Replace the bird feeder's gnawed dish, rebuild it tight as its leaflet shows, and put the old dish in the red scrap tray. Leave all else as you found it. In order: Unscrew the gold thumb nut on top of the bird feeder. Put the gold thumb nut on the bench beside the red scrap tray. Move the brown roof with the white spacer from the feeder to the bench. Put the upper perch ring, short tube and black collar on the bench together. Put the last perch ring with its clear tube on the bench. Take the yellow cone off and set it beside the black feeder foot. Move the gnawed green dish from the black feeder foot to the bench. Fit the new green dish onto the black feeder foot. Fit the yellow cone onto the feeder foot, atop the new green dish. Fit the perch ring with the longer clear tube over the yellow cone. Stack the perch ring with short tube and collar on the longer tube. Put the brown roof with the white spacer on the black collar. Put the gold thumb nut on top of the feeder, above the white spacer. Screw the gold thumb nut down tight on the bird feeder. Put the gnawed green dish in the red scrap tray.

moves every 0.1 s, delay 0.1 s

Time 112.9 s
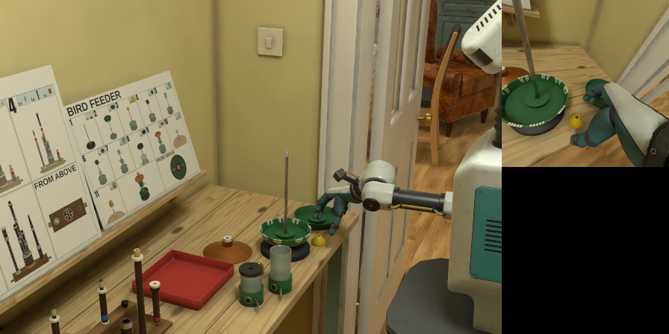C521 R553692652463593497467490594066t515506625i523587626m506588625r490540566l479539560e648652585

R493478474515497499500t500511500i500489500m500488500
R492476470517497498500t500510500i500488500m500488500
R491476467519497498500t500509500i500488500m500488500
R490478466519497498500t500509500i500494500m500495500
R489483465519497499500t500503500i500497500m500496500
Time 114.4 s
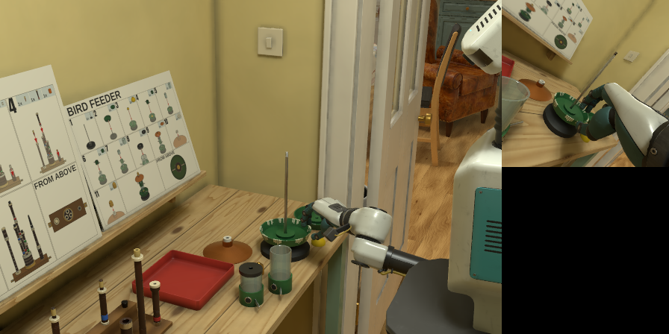C521 R540683623466579551456439566025t515527624i523566626m506567625r490540566l479539560e636677546

hold
hold
R498502501t500503499i500498499m500499499r500500499
R496507504499500500500t500509498i500495499m500496499r500500498l500500498
R493514508t500504500i500498500m500499500r500500499l499500500
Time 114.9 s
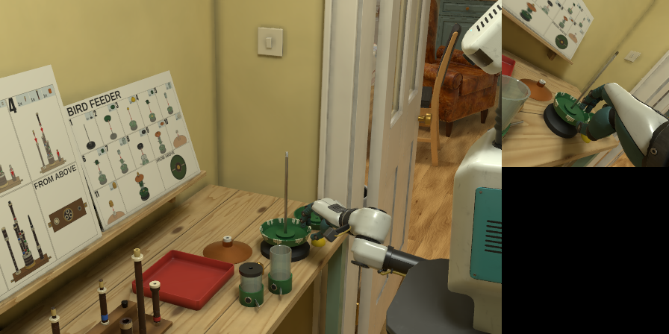C521 R540684624466579550455439565020t515530624i523564625m506566625r490540566l479539559e636677546

R490519512t500508498i500496499m500496499r500500498l500500498
R490521513t500496501i500502501m500500501r500500501l500500501
R491518511
R494512507
R496507504i500501500
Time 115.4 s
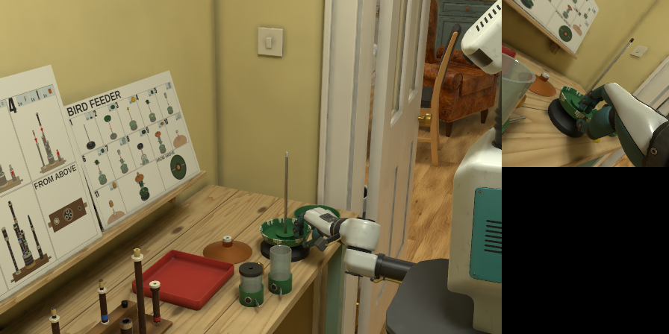C521 R536694630466580550455440566020t515530624i523565626m506564625r490540566l479539560e631678549

R498503502
hold
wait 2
Rt500505500i500494500m500495500
hold
Rt500505500i500494500m500494500
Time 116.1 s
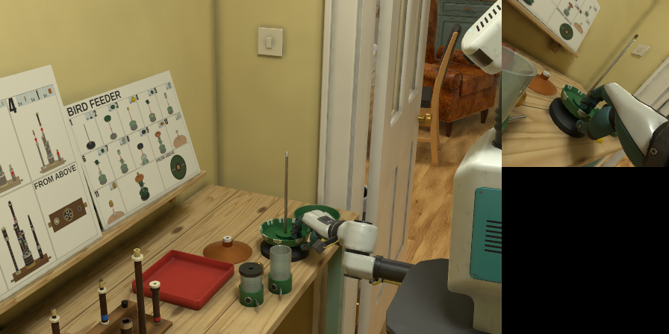C521 R535695630466580550455440566016t515531624i524562626m506562626r490540566l479539560e631677549

Rt500504500i500494500m500494500
Rt500504500i500494500m500494500
Rt500504500i500493499m500494499
Rt499504500i500498499m500499499
Rt500501500i500497499m500498499
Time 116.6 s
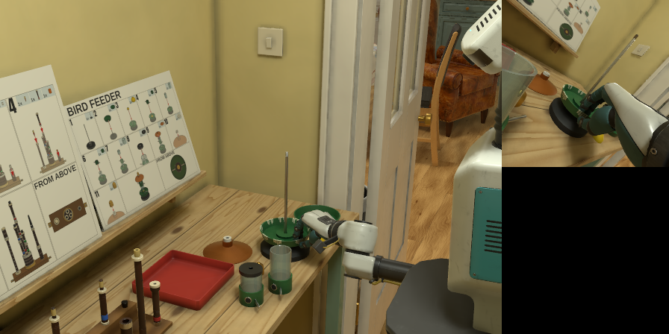C521 R535695631466580550455440566003t515537625i524555626m506555626r490540566l479539560e631677549

Rt502519492i497489496m499490495r500500499l500500499
Rt505535481i495480491m498481490r500500497l501500497
Rt507544470i493474486m498476484
Rt507543471r500500497l501501497
R500496499i493473486m497476484r500500497l501500497
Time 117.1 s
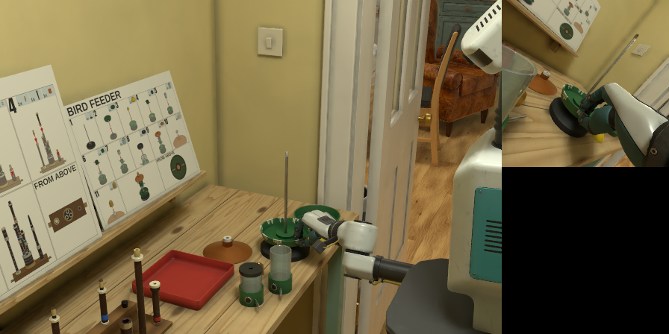C521 R535695630466580550455440566000t515541623i524554626m507554625r490540563l479539557e631677549

R500493499t507540475i493475487m498477485r500500497l500500498
R500488499t505533481i494478489m498480488r500500497l500500498
R500482499t505531484i495480490m498481489r500500497l500500498
R500475498l500501498
R500468498500501500500r500501498l500501498
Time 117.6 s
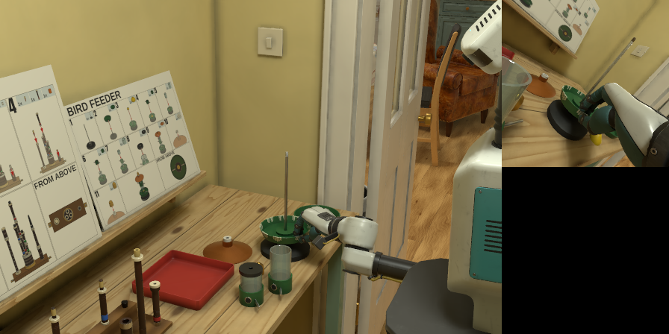C521 R535690631466580550455440566000t515540623i523554626m507554626r491540559l479539553e631677550

R500458499t506535479i495477488m497480487
R501449499t507539475i495475487m497478485l500501499
R501442498t507543471i494473485m497476483r499501499
R500440498l500501499
R500437498t507542472r499501499
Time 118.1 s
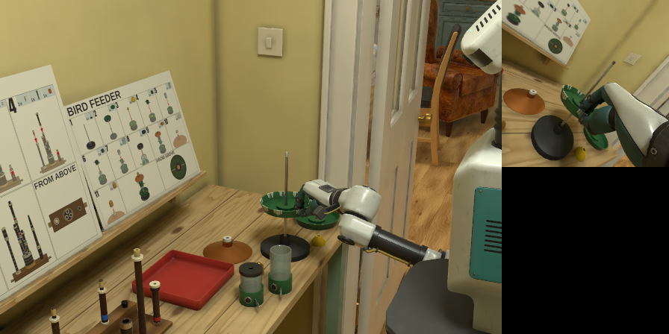C521 R535668631466580550455440566000t515541623i524553626m506553626r490541557l478541551e627675557

R500438498r500502499
R500439499
R501441499
R500448499
R500456500
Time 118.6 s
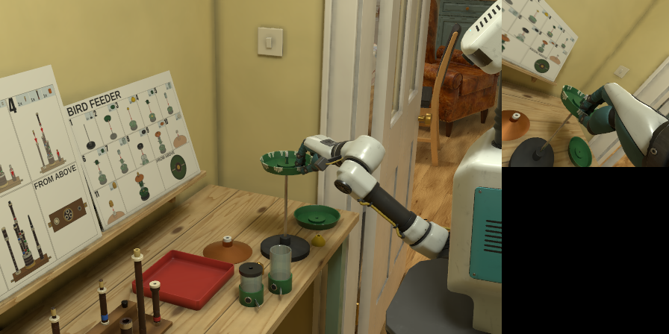C521 R535638631466580550455440566000t515541623i524553626m506553626r490543556l478542551e614669570

R498464506500499500500
R495470516501497500500
R492477525501496500500
R491484531500496500500
R491494531500495501500
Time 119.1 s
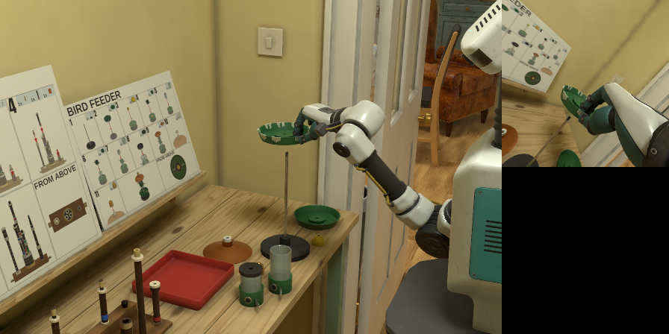C521 R533624638465580548452440564000t515541623i523553626m506553626r490543556l478542551e611659584

R492506531500494501500
R494520529501493501500
R495533530501493501500
R496544528501492500500
R497550527500491500500
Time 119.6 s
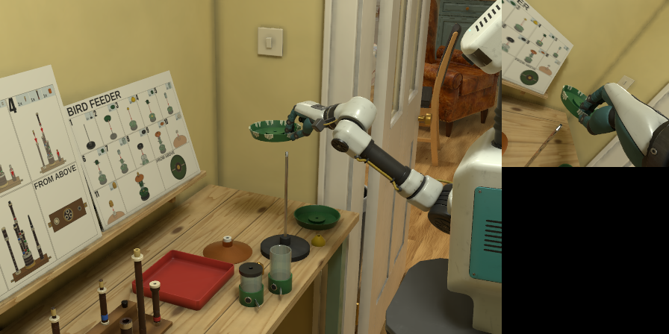C521 R529633655459580544446440559000t515541623i523553626m506553626r490543556l478542551e623653590

R499553524500491501500
R500555522501492501500
R501556520501492501500
R500557519501492500500
R501556517500493500500
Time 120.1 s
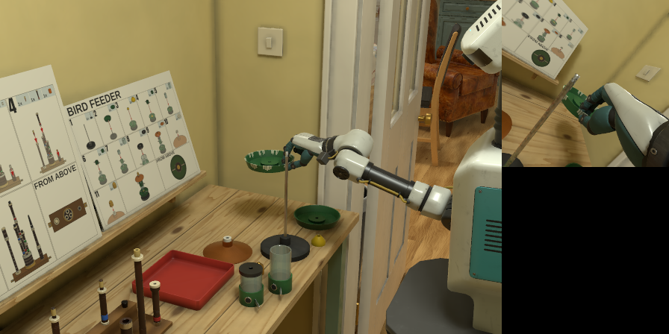C521 R528661667453580537438440550000t515541623i523553626m506553626r490543556l478542551e626656587

R501556515500494500500
R501552512500495501500
R501546508501497501500
R501538504501498500500t508541473m498475483
R501531501
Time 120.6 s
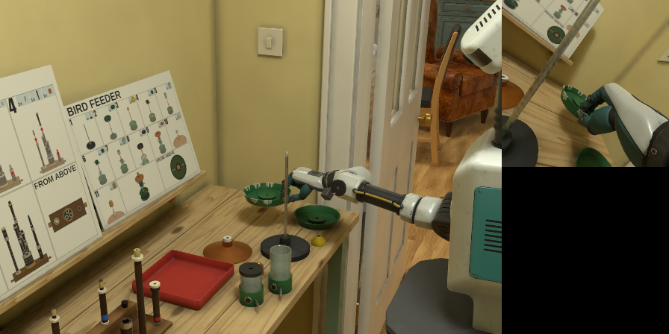C521 R528688674450580533434440544000t515541623i523553626m506553626r490543556l478542551e619657586

R500521499
R500513498
R501506498
R501501498
hold
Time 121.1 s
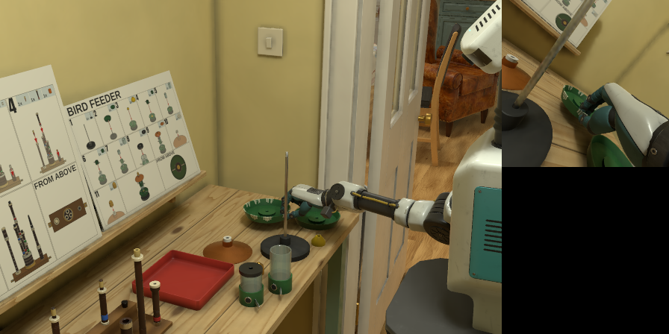C521 R528697675450580533433440544000t515541623i523553626m506553626r490543556l478542551e616657586

hold
hold
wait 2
R501495497
hold
hold
